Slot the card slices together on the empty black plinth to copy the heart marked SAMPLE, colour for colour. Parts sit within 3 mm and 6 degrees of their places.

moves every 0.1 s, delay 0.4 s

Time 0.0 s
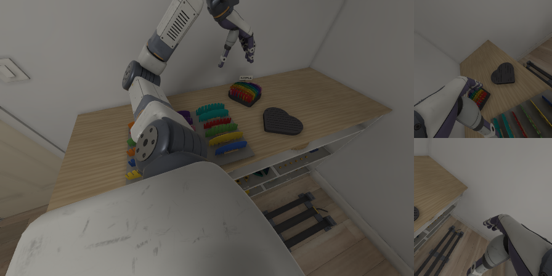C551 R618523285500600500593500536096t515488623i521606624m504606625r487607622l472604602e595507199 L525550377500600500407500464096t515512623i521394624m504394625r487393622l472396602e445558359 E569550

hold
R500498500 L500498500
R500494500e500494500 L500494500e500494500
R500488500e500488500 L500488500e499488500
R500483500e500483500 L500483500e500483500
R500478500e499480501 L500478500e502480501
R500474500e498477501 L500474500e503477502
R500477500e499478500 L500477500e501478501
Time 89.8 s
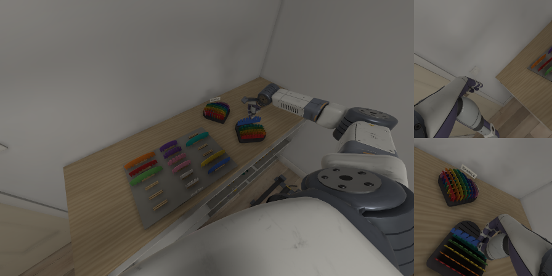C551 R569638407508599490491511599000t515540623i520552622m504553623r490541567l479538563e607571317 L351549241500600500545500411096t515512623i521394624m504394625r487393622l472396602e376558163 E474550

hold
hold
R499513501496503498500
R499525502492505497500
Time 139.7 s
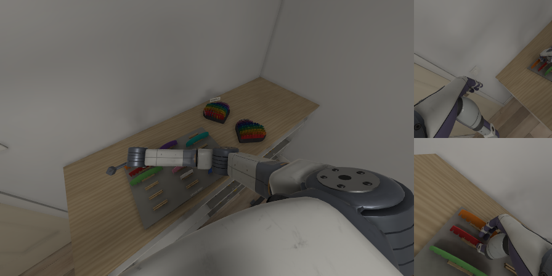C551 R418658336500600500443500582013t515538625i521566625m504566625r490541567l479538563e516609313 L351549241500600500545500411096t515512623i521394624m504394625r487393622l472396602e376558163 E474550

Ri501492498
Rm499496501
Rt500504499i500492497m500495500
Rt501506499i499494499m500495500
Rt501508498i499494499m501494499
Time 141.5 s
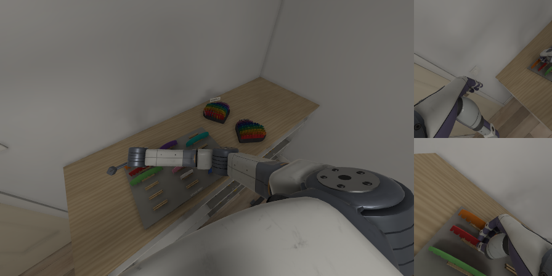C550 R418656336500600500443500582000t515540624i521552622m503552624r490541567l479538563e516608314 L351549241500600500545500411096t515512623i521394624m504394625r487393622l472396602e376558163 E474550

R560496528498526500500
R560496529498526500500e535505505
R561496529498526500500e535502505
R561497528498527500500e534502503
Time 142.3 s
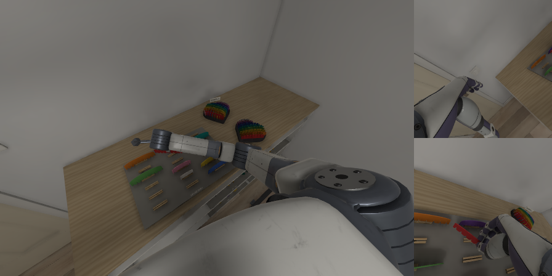C551 R457645354497600497500503600000t516539624i521552622m503551624r490541567l479538563e542611319 L351549241500600500545500411096t515512623i521394624m504394625r487393622l472396602e376558163 E474550

R560496528498526500500e526496500
R560496527498526500500e523495501
R560495528498526500500e522494501
R559495528499526500500e519493502
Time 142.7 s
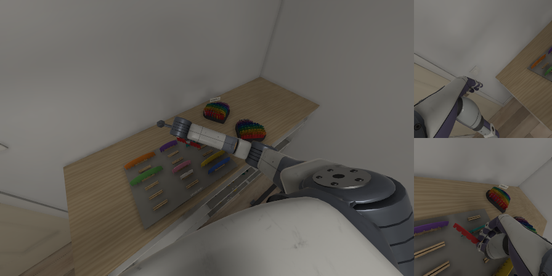C550 R483643367494600497538505592000t516539624i521552622m503551624r490541567l479538563e556611319 L351549241500600500545500411096t515512623i521394624m504394625r487393622l472396602e376558163 E474550

R560496528499526500500e517492502
R560496527498526500500e515491503
R560495528498526500500e513489506
R559496528499525500500e510488507
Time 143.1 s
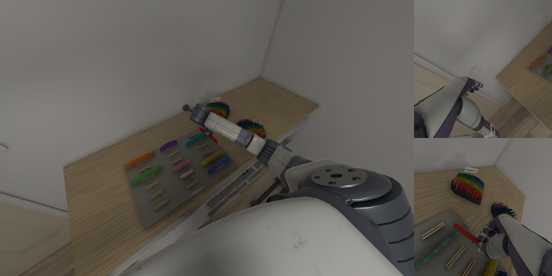C550 R509641379492600497571508570000t516539624i521552622m503551623r490541567l479538563e565608320 L351549241500600500545500411096t515512623i521394624m504394625r487393622l472396602e376558163 E474550

R553503525499523500500e506490506
R545511521499521500500
R533515515499515499500
R521514510500510499500
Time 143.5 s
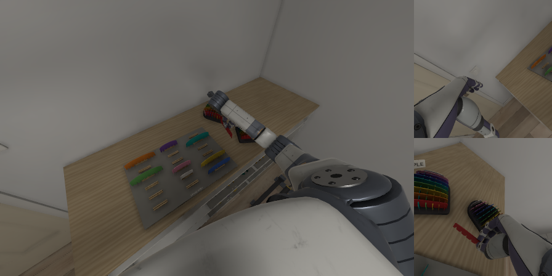C551 R539639392490599498594510533000t516539624i521552622m503551623r490541567l479538563e571604322 L351549241500600500545500411096t515512623i521394624m504394625r487393622l472396602e376558163 E474550

R509508505
hold
R500500500
hold
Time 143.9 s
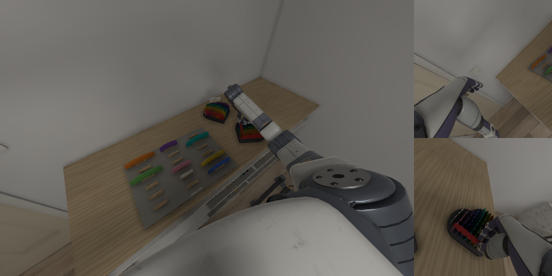C551 R553644399489599498599511511000t516539624i521552622m503551623r490541567l479538563e571602324 L351549241500600500545500411096t515512623i521394624m504394625r487393622l472396602e376558163 E474550

R500501499
R500502499502495502500
R500504498503491504500
R501505498502493503500
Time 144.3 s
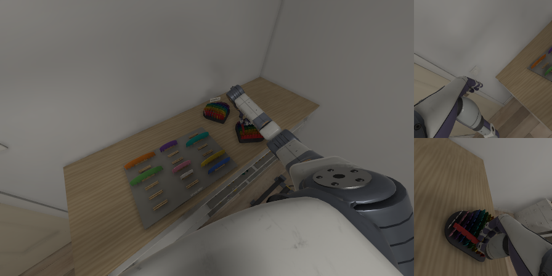C550 R554645400490599499599510509000t516539624i521552622m503551623r490541567l479538563e571602324 L351549241500600500545500411096t515512623i521394624m504394625r487393622l472396602e376558163 E474550

R500506499
R500506501
R499506501
R500506500
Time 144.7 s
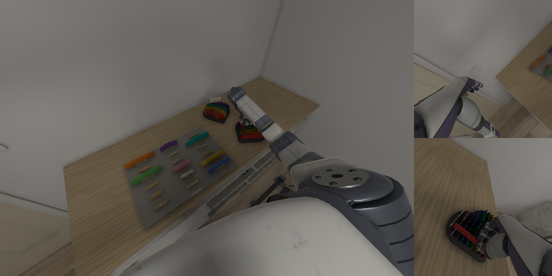C551 R554647399486599501598513517000t516539624i521552622m503551623r490541567l479538563e575603321 L351549241500600500545500410096t515512623i521394624m504394625r487393622l472396602e376558163 E474550

R500506499
R500505500
R500505500
R500506500
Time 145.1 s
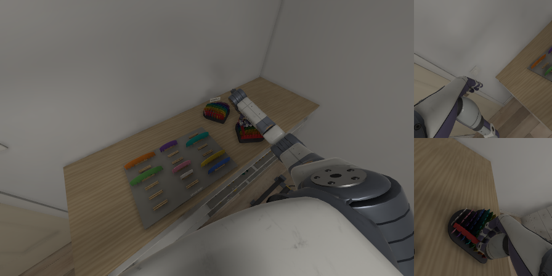C551 R554649399486599501597514518000t516539624i521552622m503551623r490541567l479538563e575604320 L351549241500600500545500411096t515512623i521394624m504394625r487393622l472396602e376558163 E474550

R500506500
R500506500
R500506500
R500506500
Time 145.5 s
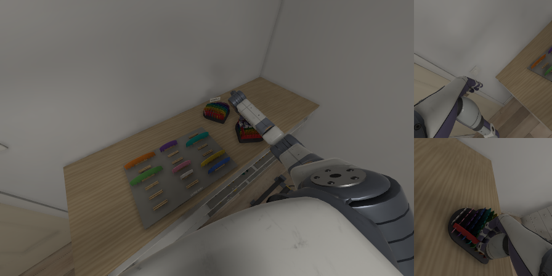C550 R554652399486599501597514518000t516539624i521552622m503551623r490541567l479538563e574605320 L351549241500600500545500411096t515512623i521394624m504394625r487393622l472396602e376558163 E474550

R500505500
hold
hold
hold
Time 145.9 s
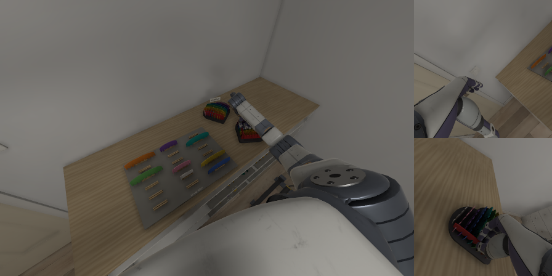C550 R554654399486599501597514518000t516539624i521552622m503551623r490541567l479538563e573605320 L351549241500600500545500411096t515512623i521394624m504394625r487393622l472396602e376558163 E474550

Rt500496500i500504500m500504500
Rt499494500i499504500
Rt499493500i499504500m500504500
Ri499504500m500504500
Rt499500500i500507502m500505501
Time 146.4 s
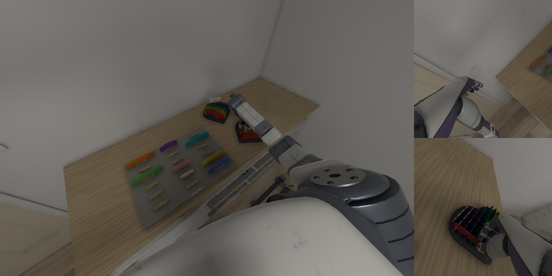C550 R554655399486599501597514518000t516539624i521552622m503551623r490541567l479538563e573605320 L351549241500600500545500411096t515512623i521394624m504394625r487393622l472396602e376558163 E474550

Rt500503500i501508502m500506501
Ri501507502m500506501
Rm500506501
Ri500502501m500505501
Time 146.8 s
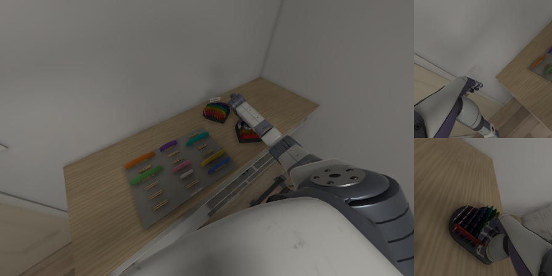C550 R554655399486599501597514518009t515533624i520558622m503556623r490541567l479538563e573605320 L351549241500600500545500411096t515512623i521394624m504394625r487393622l472396602e376558163 E474550

hold
Ri500500501
hold
R500499500
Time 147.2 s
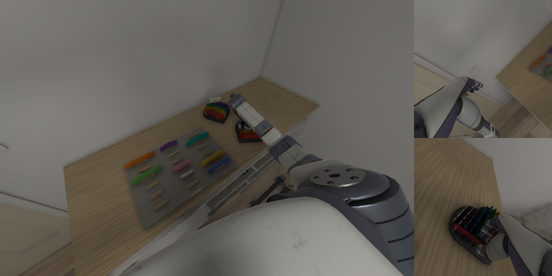C550 R554655399486599501597514518014t515536624i521566624m503564625r490541567l479538563e573605320 L351549241500600500545500411096t515512623i521394624m504394625r487393622l472396602e376558163 E474550

R500493500
R498487499500499500500
R488483495500494500500
R475484491501488500500e504499499
R460491486501483499500m501500500e500503497
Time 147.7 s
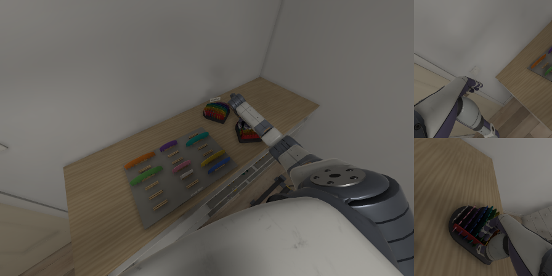C551 R554653399486599501597513518015t515536624i521566625m503566625r490541567l479538563e573605320 L351549241500600500545500411096t515512623i521394624m504394625r487393622l472396602e376558163 E474550

R449497481501480499500e493508496
R443501479501478499500e488510496
R441501479502477499500e486508498
R441501479502477499500
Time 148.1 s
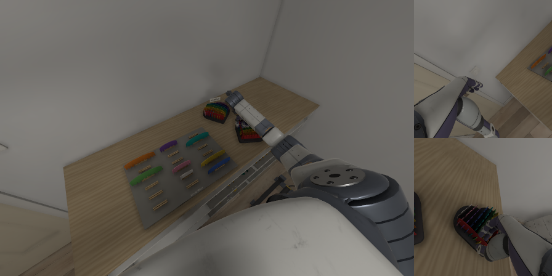C550 R544648396487599500593513534015t515536624i521566625m504566625r490541567l479538563e574605319 L351549241500600500545500411096t515512623i521394624m504394625r487393622l472396602e376558163 E474550

R442501479501477499500
R443501479501478500500
R442501479501478500500
R442501479501478499500e476502503
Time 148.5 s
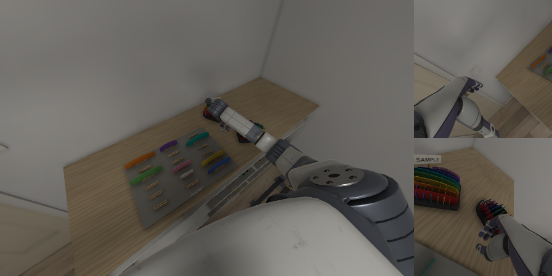C551 R519648386489599498577509563015t515536624i521566625m504566625r490541567l479538563e568609318 L351549241500600500545500411096t515512623i521394624m504394625r487393622l472396602e376558163 E474550

R442500479502478499500e475500504
R442500479502477499500e473501503
R442501479501477499500e471501502
R443501479501478500500e470499501
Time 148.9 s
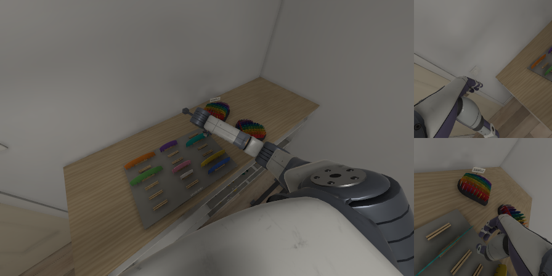C550 R494649377492600496552507585015t515536624i521566625m504566625r490541567l479538563e558611318 L351549241500600500545500411096t515512623i521394624m504394625r487393622l472396602e376558163 E474550

R442501479502478500500e469497500
R442501479502478500500e468496500
R442500479501477499500
R443500479501477499500
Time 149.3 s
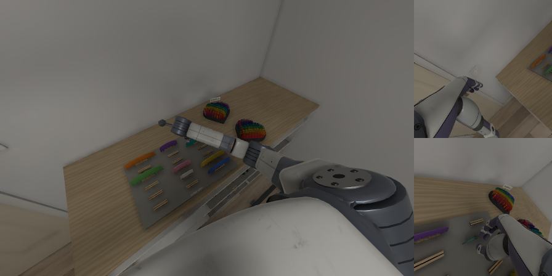C551 R466649366495600497516504599015t515536624i521566625m504566625r490541567l479538563e545611319 L351549241500600500545500411096t515512623i521394624m504394625r487393622l472396602e376558163 E474550

R442501478502478500500
R443501478502478500500
R444501479501478500500e463488495
R449500481501480500500e466484497
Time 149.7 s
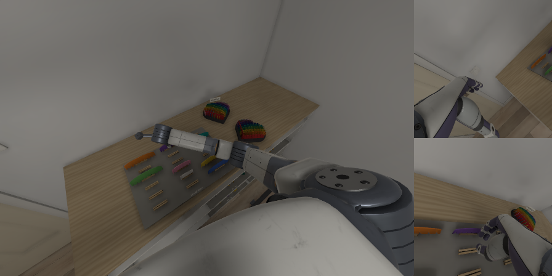C550 R443649358498600497486502599015t515536624i521566625m504566625r490541567l479538563e530609319 L351549241500600500545500411096t515512623i521394624m504394625r487393622l472396602e376558163 E474550

R456500484501483500500e470480501
R466500488501487500500e476479503
R477500492501492500500e483483503
R489500496e492491502
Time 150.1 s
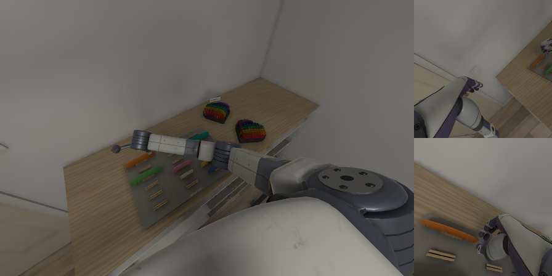C550 R419650349500600499455501589015t515536624i521566625m504566625r490541567l479538563e514604317 L351549241500600500545500411096t515512623i521394624m504394625r487393622l472396602e376558163 E474550

R497500499500499501500e498497501
hold
hold
hold
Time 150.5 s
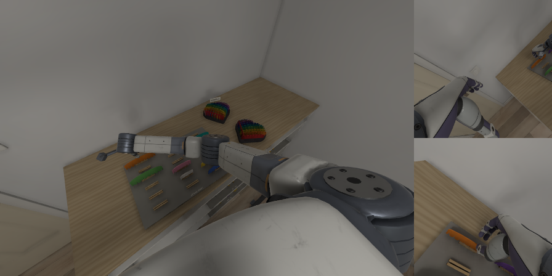C550 R408650345500600501443500582015t515536624i521566625m504566625r490541567l479538563e506597318 L351549241500600500545500411096t515512623i521394624m504394625r487393622l472396602e376558163 E474550

hold
R500503499
R500506499e500497502
R500510499e499494504
R500512501e498494504
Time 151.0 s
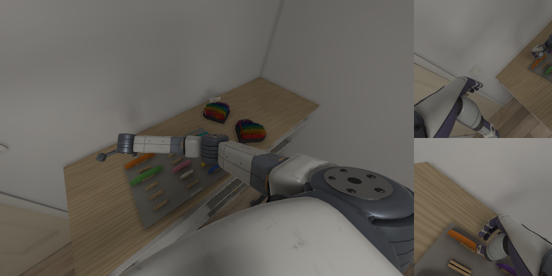C550 R408650345500600500443499582015t515536624i521566625m504566625r490541567l479538563e506597318 L351550241500600500545500411096t515512623i521394624m504394625r487393622l472396602e376558163 E474550

R500512501e497496502
R499510501e497496501
R499505501
hold
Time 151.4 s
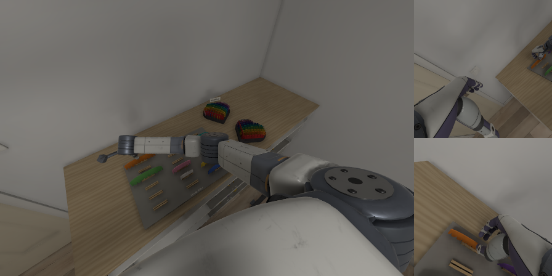C550 R408653345500600500443499582015t515536624i521566625m504566625r490541567l479538563e506595319 L351550241500600500545500411096t515512623i521394624m504394625r487393622l472396602e376558163 E474550

R500500500
hold
Rt501507499i500496500m499496501
Ri500493499
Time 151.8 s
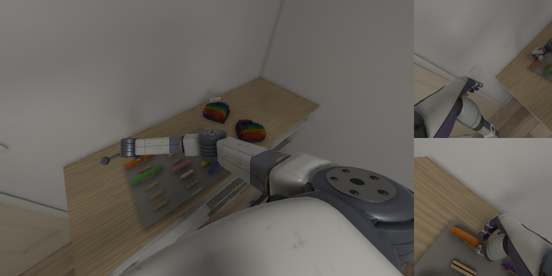C550 R408656346500600500443499582015t515536624i521566625m504566625r490541567l479538563e505594319 L351549241500600500545500411096t515512623i521394624m504394625r487393622l472396602e376558163 E474550

Ri500493498m499496500
Rt500504499i500492498m500494499
Rt500505499i500493498m501494499
Rt501507498i500494499m501494499
Rt501509497i500493497m501494498
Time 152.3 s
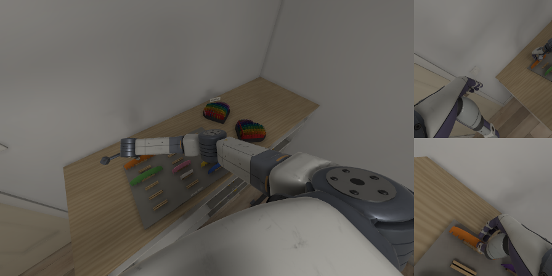C550 R408656345500600500443499582005t516541624i521560624m503562626r490541567l479538563e505594319 L351549241500600500545500411096t515512623i521394624m504394625r487393622l472396602e376558163 E474550

Rt501510497i499492497
Rt501510496m500493497
Ri499492496
Rm499493497
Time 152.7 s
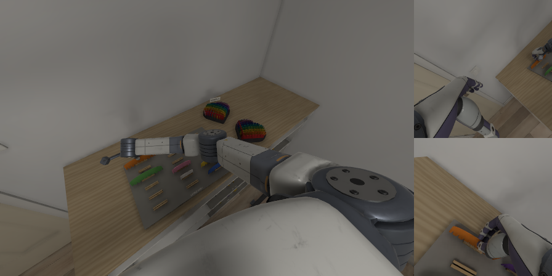C550 R408656345500600500443499582000t516542624i522555623m504556625r490541567l479538563e505594319 L351549241500600500545500411096t515512623i521394624m504394625r487393622l472396602e376558163 E474550

Rt502511496m500493497
hold
R500499500
R500493500e500493505
R502485501e502486511
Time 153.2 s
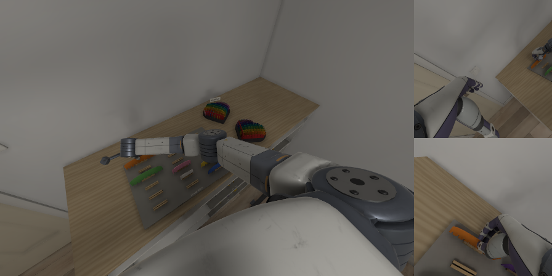C550 R408656345500600500443499582000t515541624i521554622m503554624r490541567l479538563e505594319 L351549241500600500545500411096t515512623i521394624m504394625r487393622l472396602e376558163 E474550

R510477504499505500500e509486515
R520473508499510500500
R537478515499515500500
R551486520498519500500
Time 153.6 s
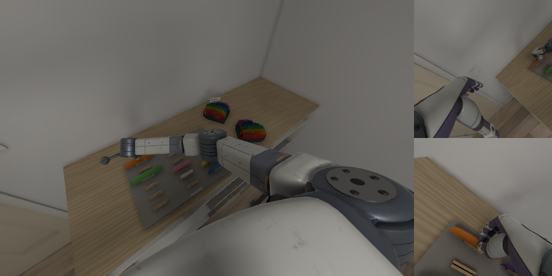C550 R409653346500600501443499582000t516541624i521554622m504553624r490541567l479538563e505591321 L351549241500600500545500411096t515512623i521394624m504394625r487393622l472396602e376558163 E474550

R558490523498522500500e542502517
R558491523498522500500e541500514
R559491523498522500500e541500511
R559491523498522500500e541500509
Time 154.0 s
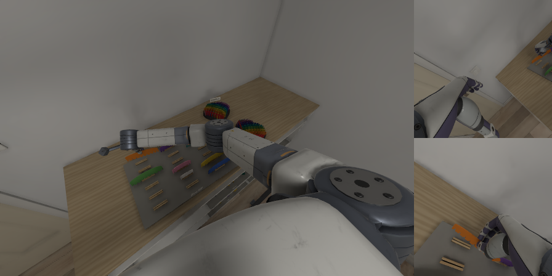C550 R420644350499600499458500591000t516541624i521554622m504553624r490541567l479538563e517589329 L351549241500600500545500411096t515512623i521394624m504394625r487393622l472396602e376558163 E474550

R559492523498522500500e539499507
R560492523498523500500e538498505
R559491524499523500500e537497503
R559491524499522500500e537496502
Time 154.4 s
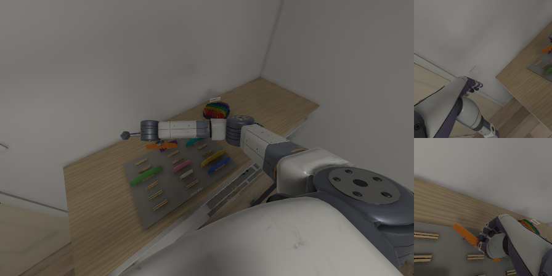C551 R445640360497600498490502599000t516541624i521554622m504553624r490541567l479538563e535590334 L351550241500600500545500411096t515512623i521394624m504394625r487393622l472396602e376558163 E474550

R559492523498522500500e536495500
R559491523498522500500e534494499
R559491523498522500500e533493498
R558491523499522500500e531493497
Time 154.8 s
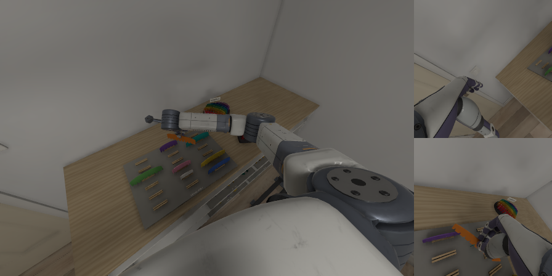C551 R471636370495600497523504597000t516541624i521554622m504553624r490541567l479538563e552588336 L351549241500600500545500411096t515512623i521394624m504394625r487393622l472396602e376558163 E474550

R558491523499522500500e528492496
R558491523498522500500e527491496
R558491522498522500500e525490496
R558491522499522500500
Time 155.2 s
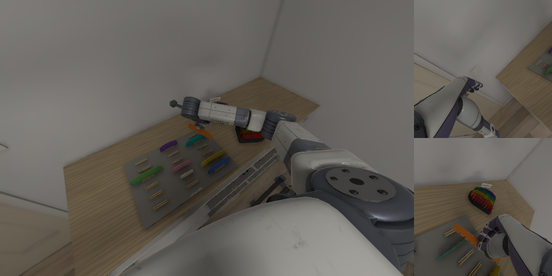C550 R496632380493600496554507584000t516541624i521554622m504553624r490541567l479538563e567586335 L351549241500600500545500411096t515512623i521394624m504394625r487393622l472396602e376558163 E474550

R557490523499522500500
R557492523499521500500
R556499522499521500500
R553509520499521500500e508495498
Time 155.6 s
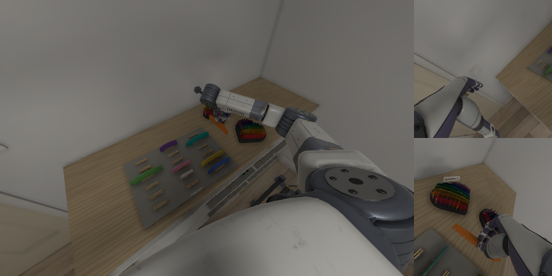C551 R522628390491600497578509562000t516541624i521554622m504553624r490541567l479538563e578581333 L351549241500600500545500411096t515512623i521394624m504394625r487393622l472396602e376558163 E474550

R540523516499520500500
R527533511499518500500
R516533506499513500500
R510523504500508500500
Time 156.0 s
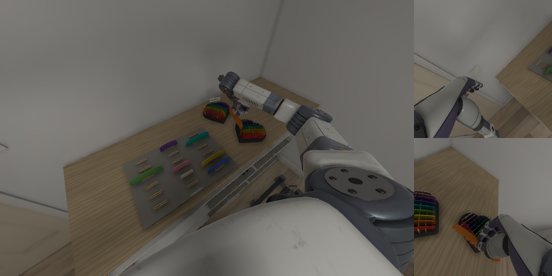C550 R546627400490599497594511533000t516541624i521554622m504553624r490541567l479538563e584579331 L351549241500600500545500411096t515512623i521394624m504394625r487393622l472396602e376558163 E474550

R505512502
R502504500
hold
hold
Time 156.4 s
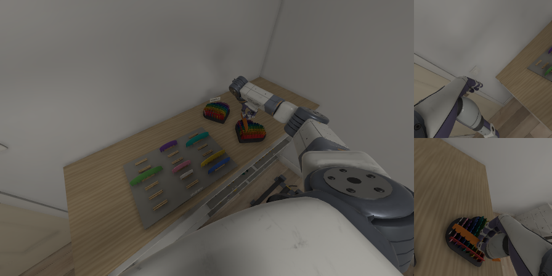C551 R558639404488599498599512510000t516541624i521554622m504553624r490541567l479538563e580583331 L351549241500600500545500411096t515512623i521394624m504394625r487393622l472396602e376558163 E474550

R499500500500499499500
R498502500500495497500
R496504500501491495500
R497505500501493496500
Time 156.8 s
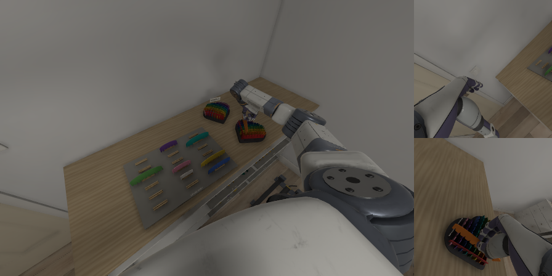C550 R559641405489599499599511509000t516541624i521554622m504553624r490541567l479538563e580583331 L351549241500600500545500411096t515512623i521394624m504394625r487393622l472396602e376558163 E474550

R500506500
R500506500
R500506500
R500506500
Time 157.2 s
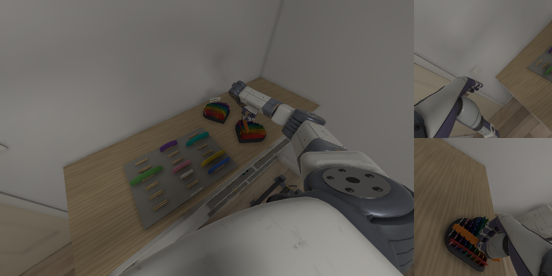C551 R558642405494600499598506517000t516541624i521554622m504553624r490541567l479538563e580584331 L351549241500600500545500411096t515512623i521394624m504394625r487393622l472396602e376558163 E474550

R500506500
R500505500
R501505500
R501505500
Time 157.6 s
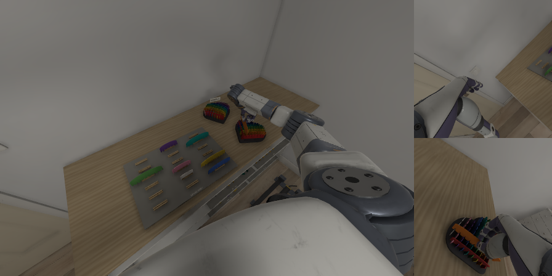C551 R558645405494600499598506518000t516541624i521554622m504553624r490541567l479538563e579585331 L351549241500600500545500411096t515512623i521394624m504394625r487393622l472396602e376558163 E474550

R500506500
R500506500
R500506500
R500506500
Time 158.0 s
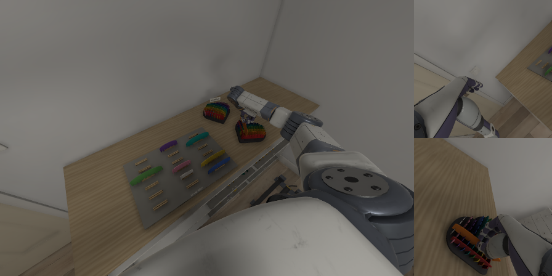C550 R558648405494600499598506518000t516541624i521554622m504553624r490541567l479538563e579586330 L351549241500600500545500411096t515512623i521394624m504394625r487393622l472396602e376558163 E474550

R500506500
R499505500
R499505500
R500505500
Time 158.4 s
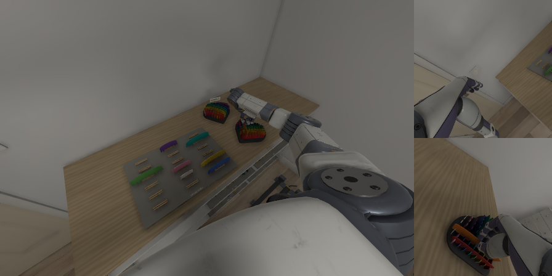C550 R558650405494600499598506518000t516541624i521554622m504553624r490541567l479538563e578587330 L351549241500600500545500411096t515512623i521394624m504394625r487393622l472396602e376558163 E474550

hold
R500501500
hold
hold
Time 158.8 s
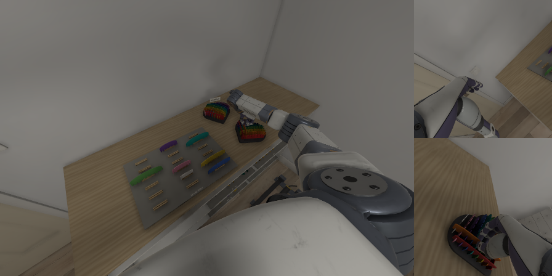C550 R558652405494600499598506518000t516541624i521554622m504553624r490541567l479538563e577587330 L351549241500600500545500411096t515512623i521394624m504394625r487393622l472396602e376558163 E474550

Rt499492501i500504500m500504500
Rt499492500i499504500
Rt500493500i499504500m501504500
Rt500495500i499504500m500504500
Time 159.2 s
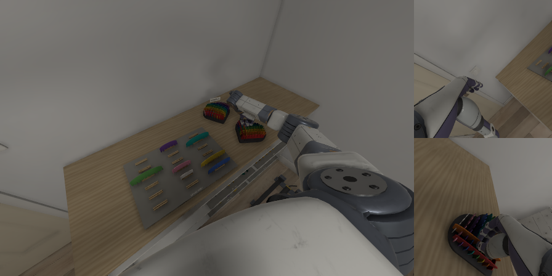C550 R558653405494600499598506518000t516541624i521554622m504553624r490541567l479538563e577588330 L351549241500600500545500411096t515512623i521394624m504394625r487393622l472396602e376558163 E474550

Rt500499501i500507502m500504500
Rt500501500i501508502m500505500
Rt500502500i501504502m500506501
Rt500502500i501502501m500506501
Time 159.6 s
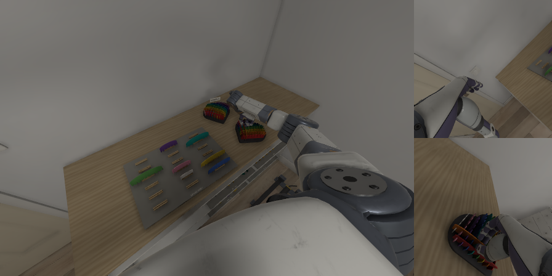C550 R558653405494600499598506518008t515534624i520558622m504557624r490541567l479538563e577588330 L351549241500600500545500411096t515512623i521394624m504394625r487393622l472396602e376558163 E474550

hold
Ri500501501
hold
hold
